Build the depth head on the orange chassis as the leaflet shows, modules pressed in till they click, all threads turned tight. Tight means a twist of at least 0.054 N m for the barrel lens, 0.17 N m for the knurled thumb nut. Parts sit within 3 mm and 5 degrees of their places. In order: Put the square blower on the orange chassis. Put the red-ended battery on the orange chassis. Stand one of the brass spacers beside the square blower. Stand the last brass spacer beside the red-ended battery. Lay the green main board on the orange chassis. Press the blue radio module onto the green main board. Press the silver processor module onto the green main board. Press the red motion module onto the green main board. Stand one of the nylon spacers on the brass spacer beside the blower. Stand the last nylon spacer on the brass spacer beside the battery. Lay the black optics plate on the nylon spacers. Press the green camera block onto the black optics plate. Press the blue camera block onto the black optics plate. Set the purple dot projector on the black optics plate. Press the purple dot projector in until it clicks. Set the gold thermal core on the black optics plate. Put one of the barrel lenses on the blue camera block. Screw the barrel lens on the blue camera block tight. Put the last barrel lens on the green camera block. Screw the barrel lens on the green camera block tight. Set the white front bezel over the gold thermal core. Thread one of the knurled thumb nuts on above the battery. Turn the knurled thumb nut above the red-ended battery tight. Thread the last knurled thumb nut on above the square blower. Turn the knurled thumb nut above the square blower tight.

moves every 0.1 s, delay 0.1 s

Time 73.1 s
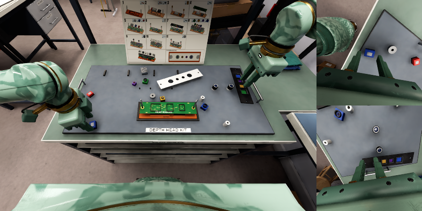C558 R584590329500600500500500600025e626527270 L440604293501600500469500595044e372544266 E500558

L500512500499500499500
L500513500
L499511500500499500500
L500506499
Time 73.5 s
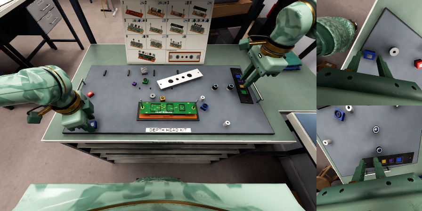C558 R584590329500600500500500600025e626527270 L440608293502600499469501595044e372545265 E500558

hold
hold
L500500500500500500460
L500500500500500500460
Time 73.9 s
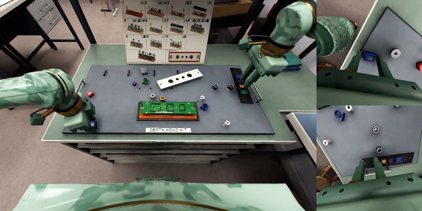C558 R584590329500600500500500600025e626527270 L440609293501600500468501595044e372546265 E500558

L500500499500500500470
hold
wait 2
L502488500500501500500
L507476501
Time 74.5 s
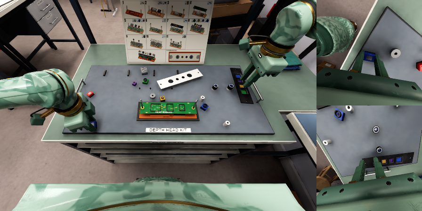C558 R584590329500600500500500600025e626527270 L440609293501600500468501595029e372546265 E500558

L523471505500503500500
L540473509500505500500
L549475511500506500500
L551478511500507500500
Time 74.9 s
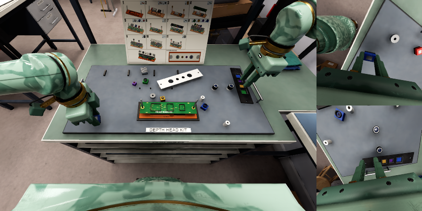C558 R584590329500600500500500600025e626527271 L449598295501600500473501596029e379542276 E500558

L552478510500507499500
L553478510501507499500
L553480511501507499500
L553484512500507499500
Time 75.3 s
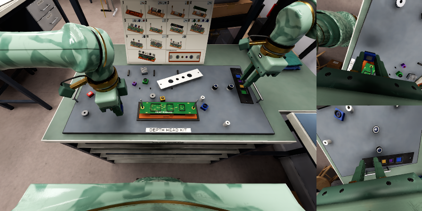C558 R584590329500600500500500600025e626527270 L472589300501600499483501598029e399535294 E500558

L550494511500506499500
L546505509501506499500e545508515
L540513508501505499500e539516511
L533515507501504499500
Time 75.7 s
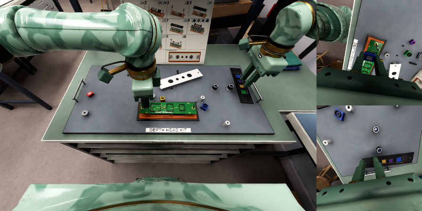C558 R584590329500600500500500600025e626527270 L494586304501600499492501600029e420532304 E500558

L529516507501504499500
L527516506501504499500
L524515505500503499500
L521514505500503499500
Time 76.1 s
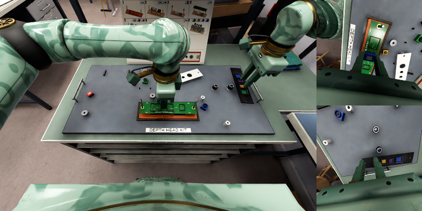C558 R584590329500600500500500600025e626527270 L507592306501600499499501600029e434538306 E500558

L512513503
L503511501
hold
L499502500
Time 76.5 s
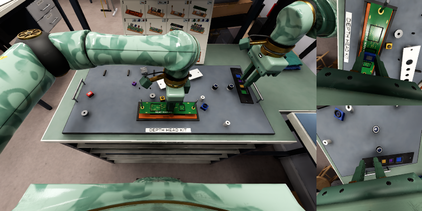C558 R584590329500600500500500600025e626527270 L513598308502600499501501600029e439542306 E500558

hold
hold
L499502500
L499505501
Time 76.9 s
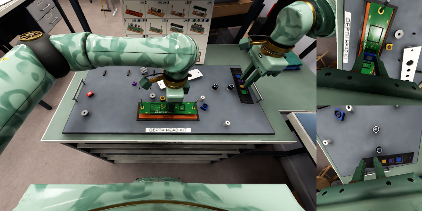C558 R584590329500600500500500600025e626527270 L513598308502600499501501600029e439543306 E500558

L499505501
L499505500
L500505500
L500504500
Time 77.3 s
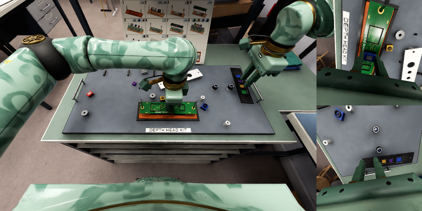C558 R584590329500600500500500600025e626527270 L513601308502600499501501600029e439545305 E500558

hold
hold
L499504499
L499506499
L499509499
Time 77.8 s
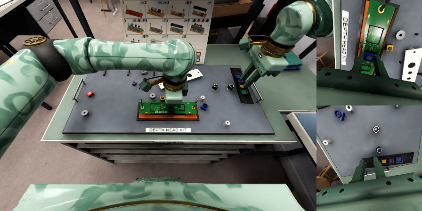C558 R584590329500600500500500600025e626527270 L513601308502600499501500600029e439545306 E500558

L499511499
hold
hold
L499505500
L499501500499500500510
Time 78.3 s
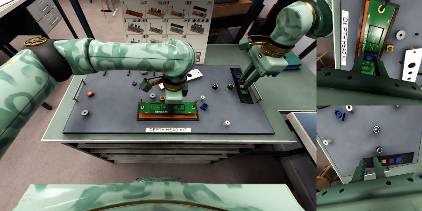C558 R584590329500600500500500600025e626527271 L513602309502600500501500600029e439546306 E500558

L499500500
hold
hold
L500499499
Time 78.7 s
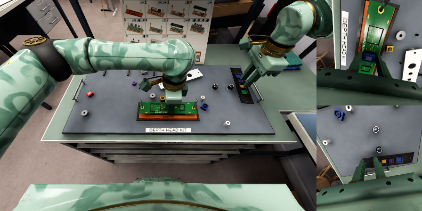C558 R584590329500600500500500600025e626527270 L513602308502600499501501600039e439545305 E500558

hold
hold
L499487501500499500500e500494500
L496476506
L488480523500497500500
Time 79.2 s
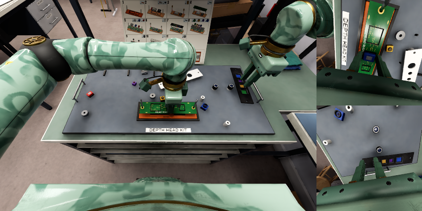C558 R584590329500600500500500600025e626527270 L513600309502600499501501600039e439545305 E500558

L479490541500495501511
L474498550500494501500
L472501553501493500500
L472504552501493500500
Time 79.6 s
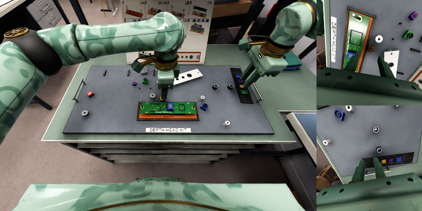C558 R584590329500600500500500600025e626527270 L505595324501600499494501600050e434541306 E500558

L473506552501493500500
L473509553501494500500
L474511550501494500500
L476511545501494501500
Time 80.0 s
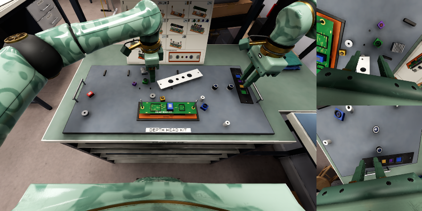C558 R584590329500600500500500600025e626527270 L493598347502600499484501599050e433544305 E500558

L480510539502495501500
L487510527502497500500
L492509517501498500500
L496505508
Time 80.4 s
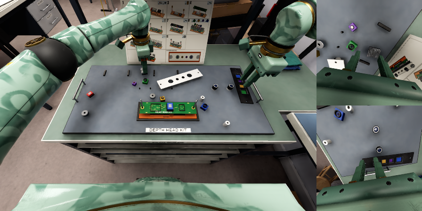C558 R584590329500600500500500600025e626527270 L485603364501600499477501597050e441546305 E500558

hold
hold
L500500500501500500500
hold
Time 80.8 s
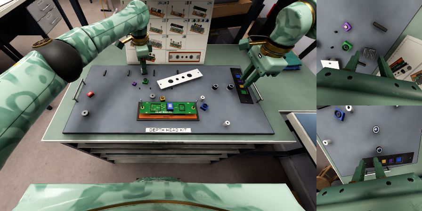C558 R584590329500600500500500600025e626527270 L484604366501600500476501597050e444546305 E500558

L500501499
L501506500
L502512501500501500500
L502513500
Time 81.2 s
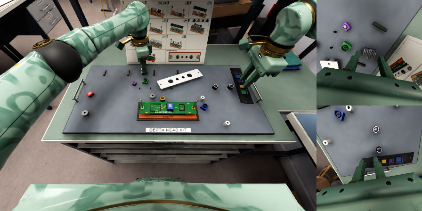C558 R584590329500600500500500600025e626527270 L484605366501600500476500597050e444547305 E500558

L501511500
L500506500
hold
hold
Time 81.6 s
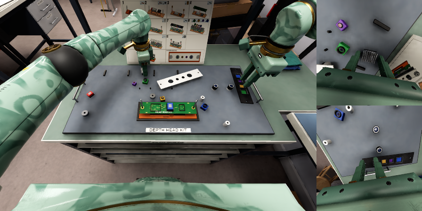C558 R584590329500600500500500600025e626527270 L484610367501600500477500597050e446549305 E500558

L500499499500500500460
L500499499500500500460
L500499499500500500460
L499500500500500500490
L499500500500500500490
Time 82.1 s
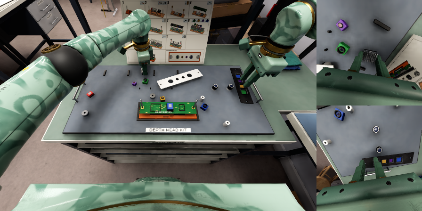C558 R584590329500600500500500600025e626527270 L485610366501600500477500597035e446549305 E500558

L500499499501500500490
hold
hold
hold
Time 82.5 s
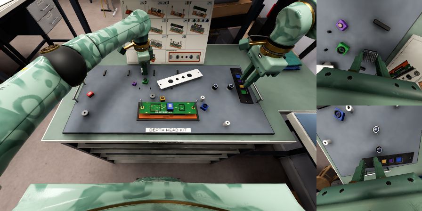C558 R584590329500600500500500600025e626527270 L484610366501600501477499597035e445549305 E500558

hold
hold
L500488498500499500500
L501475495500497500500
L504470484500489499500
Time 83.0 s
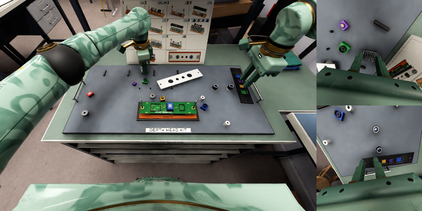C558 R584590329500600500500500600025e626527270 L484607366501600501476499597035e444548305 E500558

L508472472499481499500
L510481462499476500500
L511491457499472500500
L511498455498471500500
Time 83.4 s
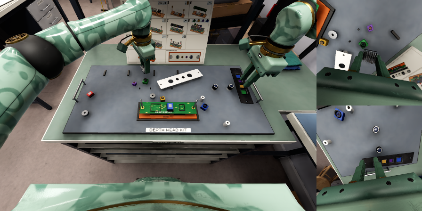C558 R584590329500600500500500600025e626527270 L488597353501600502449499586035e433544305 E500558

L511499456498471499500
L511498455498471499500
L511496456498472500500
L511496456499471500500
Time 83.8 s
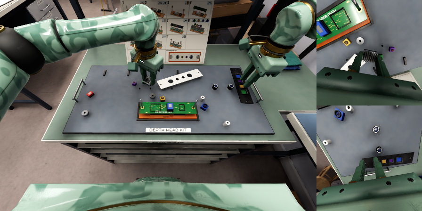C558 R584590329500600500500500600025e626527270 L493596334502600501417501556035e425540305 E500558

L512495456499471500500
L511496458499473500500
L510498462499475500500
L508503470499480499500
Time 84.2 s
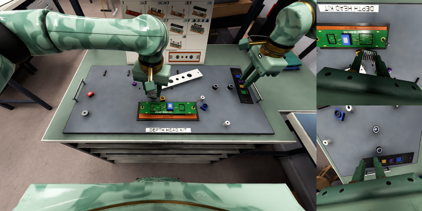C558 R584590329500600500500500600025e626527270 L497594316501600500402501519035e425532305 E500558

L506508478499486499500
L503510488499493500500
L501509496
L500505499
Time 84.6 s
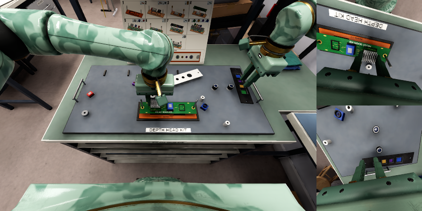C558 R584590329500600500500500600025e626527270 L499598309501600499400502501035e426530305 E500558

hold
hold
hold
L500502501
L500505501501499500500
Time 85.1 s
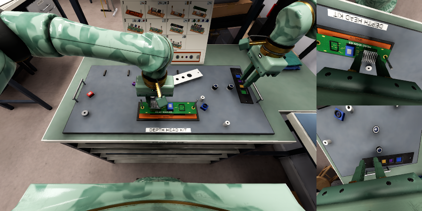C558 R584590329500600500500500600025e626527270 L499599309502600499400502501035e426531305 E500558

L500505500
L500505500
L500505500
L500504499
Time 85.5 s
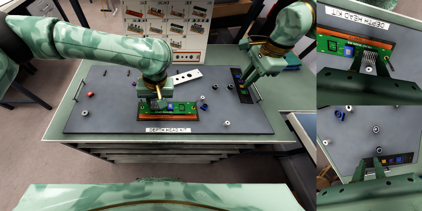C558 R584590329500600500500500600025e626527270 L499601309502600500400502500035e427533305 E500558

L500503499
hold
L500501500
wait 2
L500503500
L499506500
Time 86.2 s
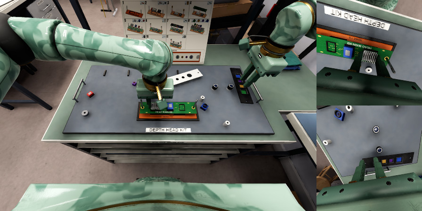C558 R584590329500600500500500600025e626527271 L499602309502600500400502500035e427533305 E500558

L499508500
L499510500
hold
hold
L499505500
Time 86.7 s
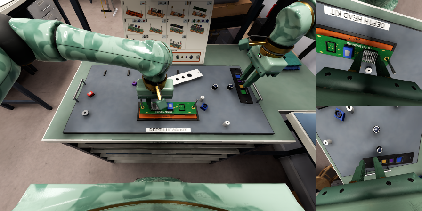C558 R584590329500600500500500600025e626527271 L499602309502600500400502500035e427534305 E500558

L499500500500500500510
hold
hold
L500499499
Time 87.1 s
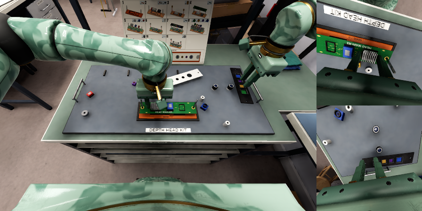C558 R584590329500600500500500600025e626527270 L499602309502600499400502500045e427533305 E500558

hold
hold
hold
R510499500500506500500 L500486500
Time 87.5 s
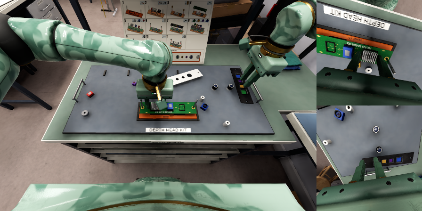C558 R584590329500600500500500600025e626527270 L499602309502600500400502500045e427533305 E500558

R521498500500513500500 L499472500500501500500
R529498499500517500500 L492464501500507500500
R531500499500519500500 L484463504500515500493
R525501500500516500500 L472474507500524501500e473496493
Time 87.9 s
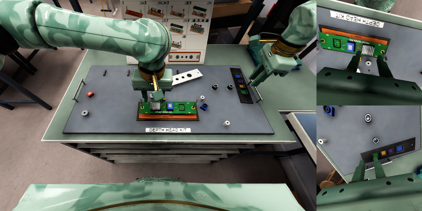C558 R593590329500600500520500598025e628528267 L497590310502600500400502508044e424527304 E500558

R517501500500511500500 L464489509499531501500
R508500500500506500500 L460499511499535500500
L459503511500536500500
R500499499 L460507510500535501500
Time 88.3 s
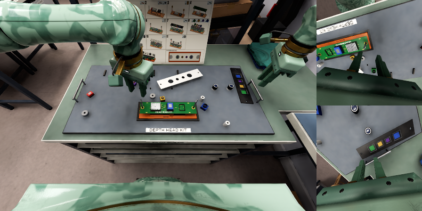C558 R600590329500600500533500594025e630529263 L484586314502600500411502546038e411529300 E500558

L461510510500534501500
L460512511500534501500
L460513510500534501500
L460514510500535501500
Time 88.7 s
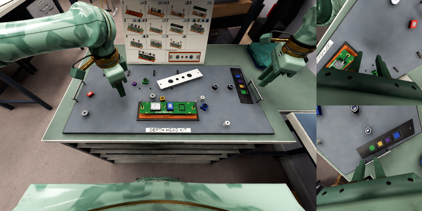C558 R600590329500600500534500594025e630529263 L464590319502600500452501588038e397537293 E500558

L461514510500534500500e478523480
L461513511500534500500
L461513510501534501500
L462513510501534501500
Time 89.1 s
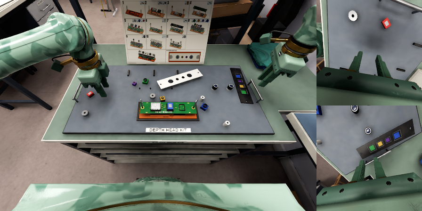C558 R600590329500600500533500594025e630529263 L447596324502600500502500600038e387547285 E500558

L462513510500534501500
L465511509500531500500
L471509508500526500500
L478507506501520500500
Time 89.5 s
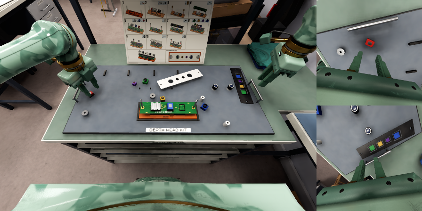C558 R600590329500600500533500594025e630529263 L433601328501600500543500590038e381552277 E500558

L485505504501514500500
L492502502500507501500
hold
hold
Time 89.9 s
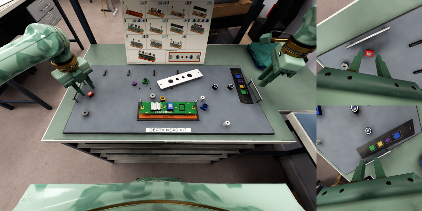C558 R600590329500600500533500594025e630529263 L426604330501600500562500579038e379554274 E500558

hold
hold
hold
R500499499
L500500499
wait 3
L500506500501500499500
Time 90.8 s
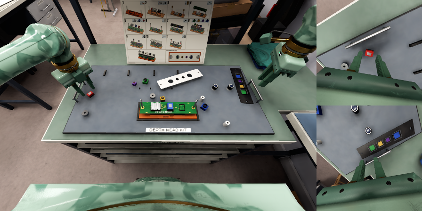C558 R600590329500600500533500594025e630529263 L426604330500600500562500579038e379554274 E500558

L500512500
L500514499
L501511499
L501506499
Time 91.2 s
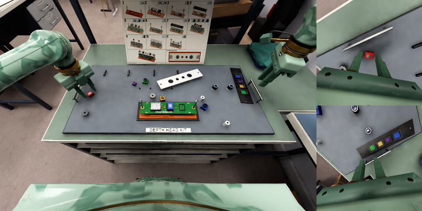C558 R600590329500600500533500594025e630529263 L426608330501600501562498579038e380556273 E500558

hold
hold
L500499500500500500462
hold
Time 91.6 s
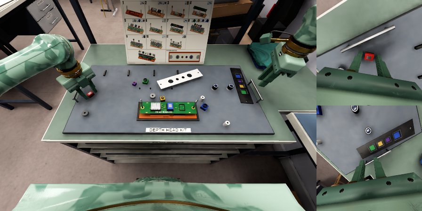C558 R600590329500600500533500594025e630529263 L426610330501600501561498579038e380557273 E500558

hold
hold
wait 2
L502488499
L508476498500499500500
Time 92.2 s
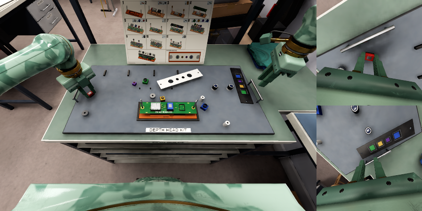C558 R600590329500600500533500594025e630529263 L427609330501600501561499579023e380557273 E500558

L525474494500495500500
L542479490499492500500
L551482489499490500500
L554483489500490499500
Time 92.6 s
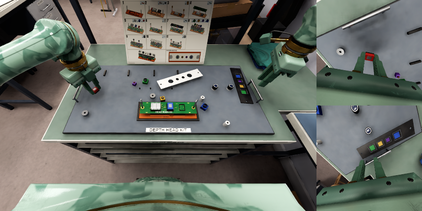C558 R600590329500600500533500594025e630529263 L439599327501600501555499584023e383552279 E500558

L554483488500490499500
L554484488499490500500
L554484488499489500500
L555484488500489499500e538486525
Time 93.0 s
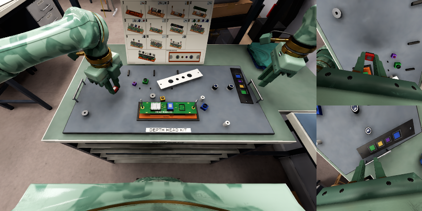C558 R600590329500600500533500594025e630529263 L463592322501600500541500591023e394546291 E500558

L555485488500490499500e541487523
L555488488500490499500e544486521
L554496488500489499500e545490517
L555503488500489499500e548496514
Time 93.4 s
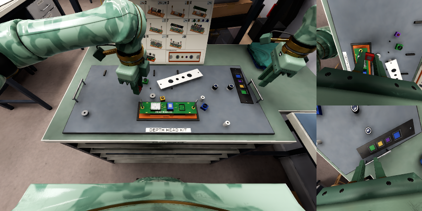C558 R600590329500600500533500594025e630529263 L487586317501600500526500597023e412539301 E500558

L554510488500490499500e549502510
L553515488500490499500e549506506
L550515489501491499500e547508503
L545514490501491499500
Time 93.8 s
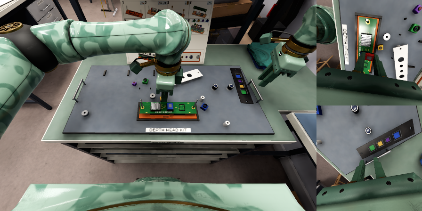C558 R600590329500600500533500594025e630529263 L510591311501600499511501599023e434539306 E500558

L537512492500493499500
L527510494500495499500
L514510496
L504509499
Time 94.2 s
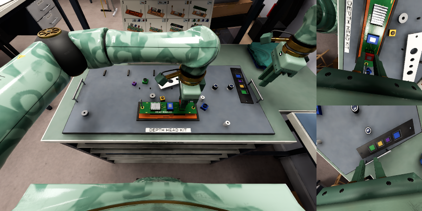C558 R600590329500600500533500594025e630529263 L525596308501600499501501600023e450541305 E500558

L499506501
L499502500
hold
hold
L500502500
